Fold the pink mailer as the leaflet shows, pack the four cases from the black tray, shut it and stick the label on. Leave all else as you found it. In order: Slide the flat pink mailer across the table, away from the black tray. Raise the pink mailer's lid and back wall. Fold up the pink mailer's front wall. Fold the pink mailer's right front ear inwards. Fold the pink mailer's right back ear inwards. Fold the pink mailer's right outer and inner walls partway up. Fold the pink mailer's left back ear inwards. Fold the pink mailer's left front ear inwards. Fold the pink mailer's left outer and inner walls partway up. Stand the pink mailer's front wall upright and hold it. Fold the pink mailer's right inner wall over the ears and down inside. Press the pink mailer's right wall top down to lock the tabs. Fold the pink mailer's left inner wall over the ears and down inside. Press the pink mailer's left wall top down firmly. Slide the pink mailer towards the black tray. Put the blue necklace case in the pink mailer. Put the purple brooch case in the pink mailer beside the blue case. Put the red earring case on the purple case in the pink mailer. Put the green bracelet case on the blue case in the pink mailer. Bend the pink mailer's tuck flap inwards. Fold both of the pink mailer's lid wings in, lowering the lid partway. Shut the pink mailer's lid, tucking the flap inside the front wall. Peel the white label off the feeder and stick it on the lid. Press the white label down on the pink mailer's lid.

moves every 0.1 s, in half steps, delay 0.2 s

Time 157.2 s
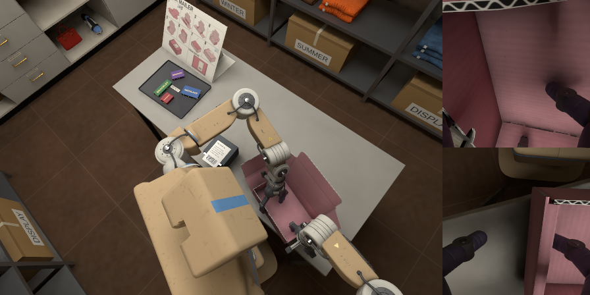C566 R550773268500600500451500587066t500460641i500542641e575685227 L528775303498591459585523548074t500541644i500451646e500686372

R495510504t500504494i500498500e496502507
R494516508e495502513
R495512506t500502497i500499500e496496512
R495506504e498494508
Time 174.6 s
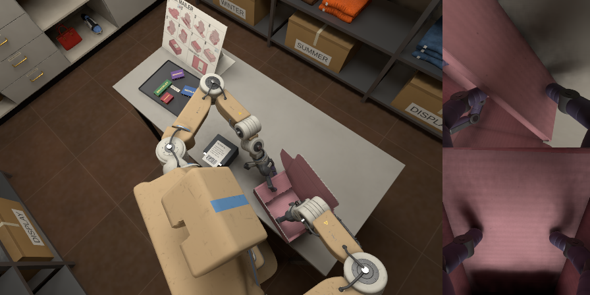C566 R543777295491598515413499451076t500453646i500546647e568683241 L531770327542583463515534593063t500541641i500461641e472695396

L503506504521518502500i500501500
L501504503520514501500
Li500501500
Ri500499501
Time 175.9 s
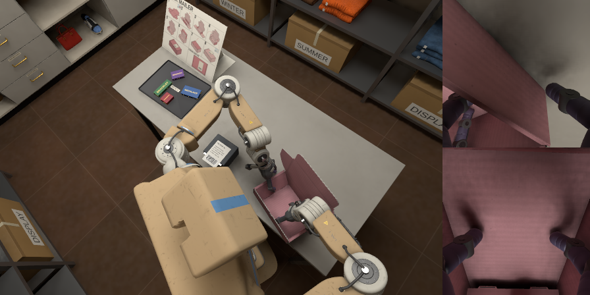C566 R543777295491598515413499451076t500453646i500546646e568683241 L531773330532593483512514598066t500541641i500458642e486689387

L487500503504470518500
L486500502503470520500i500504500
L486500502503472520500i500505500
L488498501504472518500
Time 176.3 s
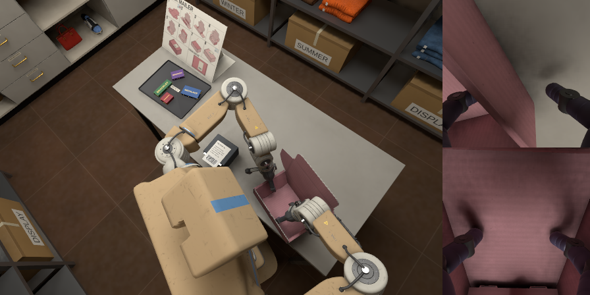C566 R543777295491598515413500451076t500454646i500546646e568683241 L528773331522597492488511599067t500541641i500458641e492685382

L487498500504470518500i500506500e522478471
Re497508505 L487498500504470518500e519476476
L488498501503472520500i500506500e518482473
L491498500502478514500e513486480
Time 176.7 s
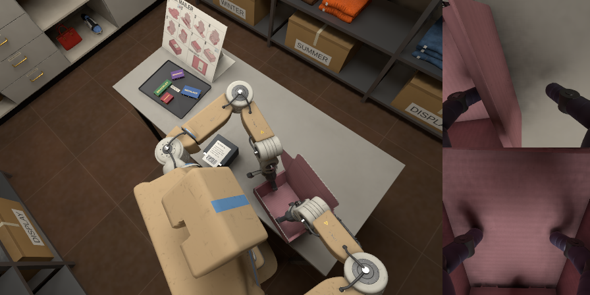C566 R543777295491598515413500451076t500454646i500546646e568683241 L525773332510599497465506594066t500541641i500458641e497683376

Ri500498502 Li500507499
L496498500
hold
Li500508499
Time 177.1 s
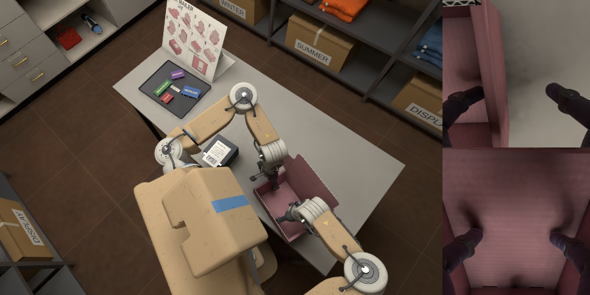C566 R543777295491598516413500451076t500454646i500546646e568682241 L524773332500600500450500587066t500541641i500458641e499679372

L499504497t500496495i500503500
Rt500500499 L502512492t500495494i500502500
L503514490t500496494
L502510492500500500500
L503504495
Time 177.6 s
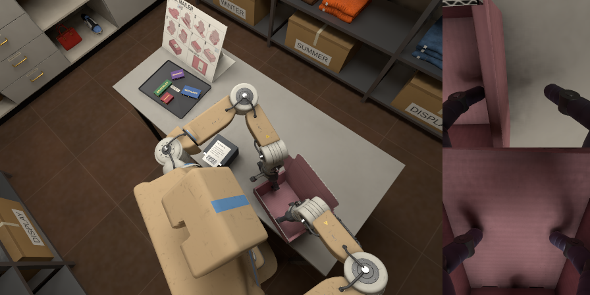C566 R543777295491598515413499451076t500453646i500546647e568682241 L524774331500600500451500587062t500537637i500459641e500680372

Rt500501501 L503502495
Lt500497504i500512498
L500500496t500489503i500526494
L501500494t500480498i500538487
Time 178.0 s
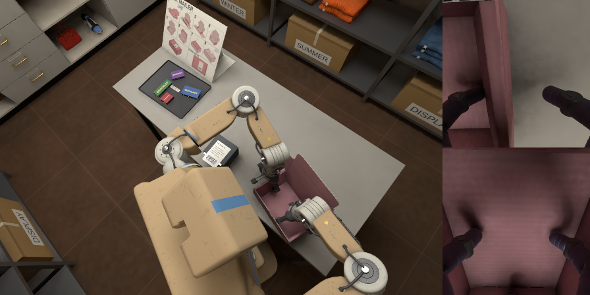C566 R543777295490598515413499451076t500453645i500546647e568682241 L525776330500600500450500587061t500536634i500459641e501682371

Ri500499501 L501500494t500480495i500536486
L498498499t500487494i500530485
L496498503t500495496
L498498504t500494493i500526475
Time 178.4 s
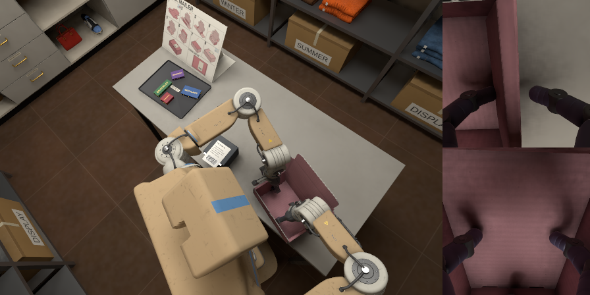C566 R543777296490598516413499451076t500453646i500546647e568682241 L526777328500600499451501587027t500518634i500475639e502682369

L499500502t500488485i500524478
R499516493i500497502 L500500500i500521483
L499496497t500474483i500526487
R499516493499500497500 Lt500476487i500523492
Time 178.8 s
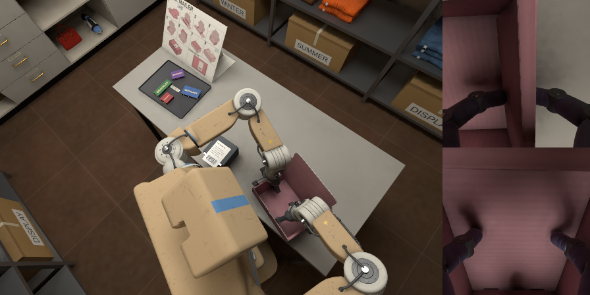C566 R543777296491598516413499451078t500453646i500547646e568682241 L526777328500600499450501587017t500519632i500485629e502682369

L501492494i500521493
Ri500495501
Rt500502500i500494501 Lt500480485i500519489
Ri500493501
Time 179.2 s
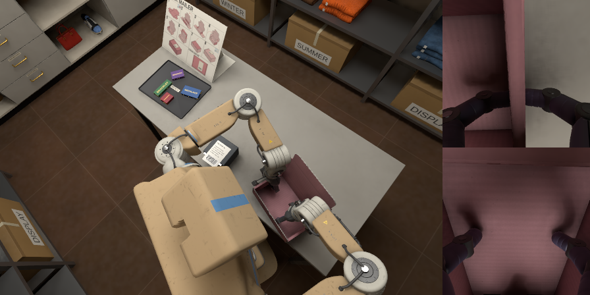C566 R543777295491598515413499451079t500453646i500549647e568682241 L526777328500600500450500587004t500512630i500492629e502682369

Ri500494502
hold
Rt500502501
R491502509 Lt500481483i500519489
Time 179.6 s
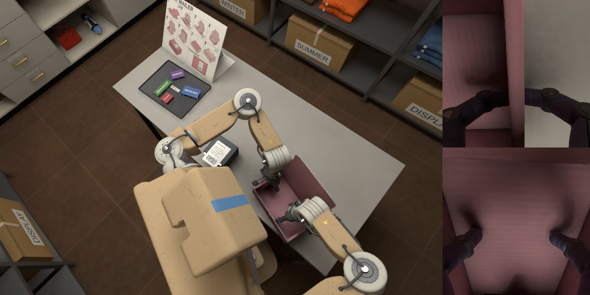C566 R543777295491598515413499451076t500453646i500546646e568682241 L526777328500600500451500587004t500512631i500491630e502682369

R482478531504500500500
R473468547512502504500
R473478544522502509500t500499500i500502500
R473494540528500515500i500503499
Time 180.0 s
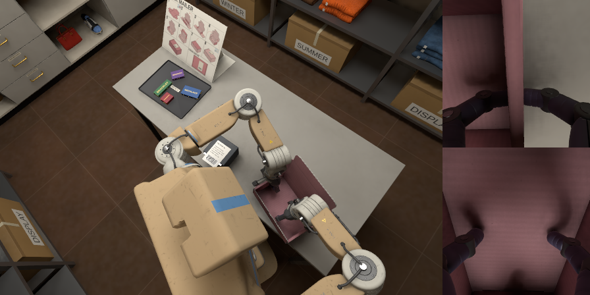C566 R542776298490598515413499451071t500455647i500543648e567682243 L526777327500600499451501587004t500511631i500491630e502682368

R476502537530500516500i500504499
R477504540532500516500 Lt500481483i500519490
R477506540532500516500
R477506540530500516500
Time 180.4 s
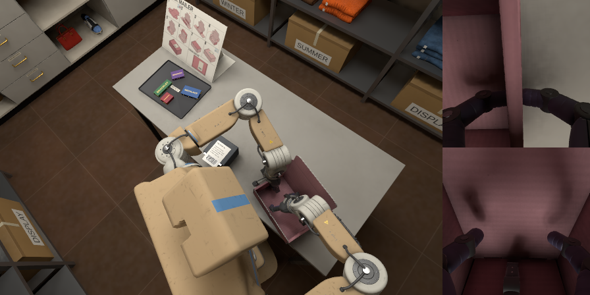C566 R536774308482593533412500452074t500454647i500545647e569686240 L526777327500600499451501587004t500511630i500491630e502682368

R475506539530500516500
R476508537525500513500
R483510529
R486508522504500502500 Lt500481482i500519491
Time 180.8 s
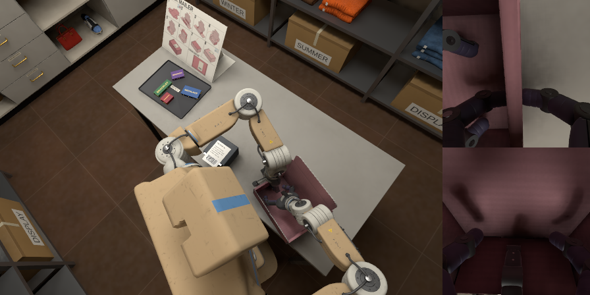C566 R531775318471581552413500451075t500454647i500546647e571697235 L526777327500600499451501587004t500511630i500490630e502682368

R487504516e491502518
R491506509
R495512504
R495514502
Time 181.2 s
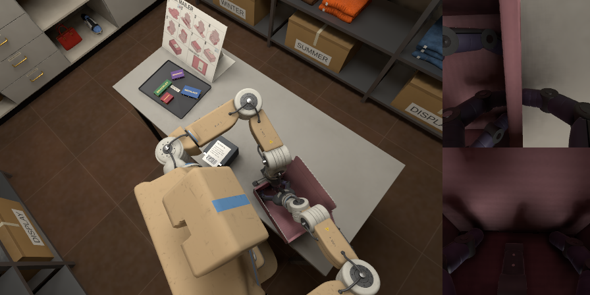C566 R528777323469577556413500451076t500454647i500546647e570701237 L526777328500600500451501587004t500510630i500490631e502682369

Rt500499499i500499500
hold
Rt500499500 Lt500481481i500518491
Ri500499501
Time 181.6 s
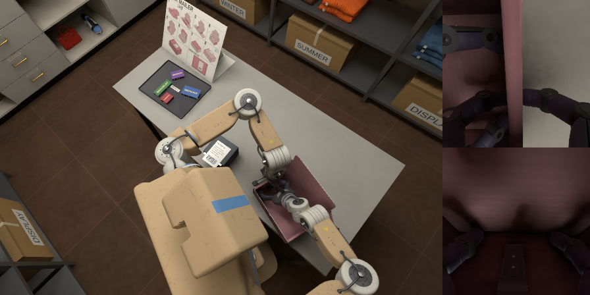C566 R528778324468576557413500451076t500454646i500547646e569702237 L526777328500600500451500587004t500510630i500490631e502682369

Lt500489491i500510496
Ri500499502 Lt500500501i500501500
Lt500502500i500498500
Lt500504499i500496500
Ri500499502 Lt500508499i500489500
Lt500511500i500489500
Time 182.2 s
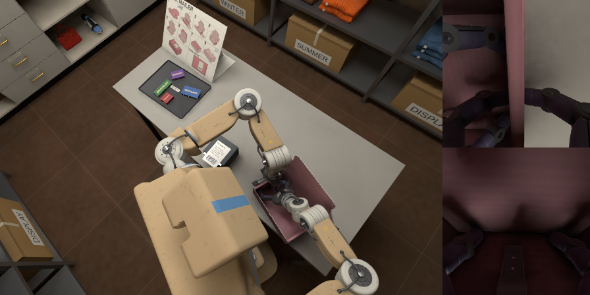C566 R528778324468576557413500451076t500454646i500546646e569702237 L526777328500600500450500587006t500513632i500490631e502682369

Rt500499501 Lt500509499
R497514501 Lt500503499i500496499
Lt500498499
hold
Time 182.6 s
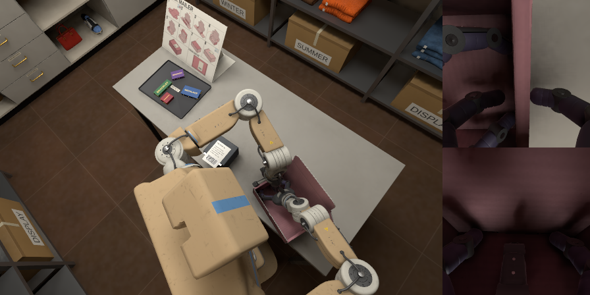C566 R528778324468576556413499451076t500453646i500546646e569702237 L526777327500600500451500587027t500523631i500480631e503682368

L495480504
L494446508500502500500
L487426516e478432511
Rt500498500 L483424525e469424516
